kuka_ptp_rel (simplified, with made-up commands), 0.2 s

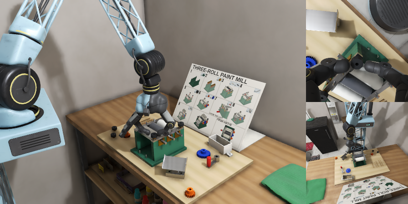R joints -34 38 -49 135 59 33 158, 503 -63 143, 0 0 -100, -75 66 0, 26, tips 0 -26 158, 30 117 164, 0 24 160, -30 119 162. Torso joints 577. Base. Camera 84 -971 720, 39 83 -41, 89 -45 -6

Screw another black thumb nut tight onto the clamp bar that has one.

PTP_REL {A1 3.33, A2 -1.76, A3 3.91, A4 -0.45, A5 -4.30, A6 -1.65, A7 -15.41}
SET_index({index_x 0.0, index_y 2.8, index_z -2.9})
SET_ring({ring_x 0.0, ring_y 1.2, ring_z -1.5})
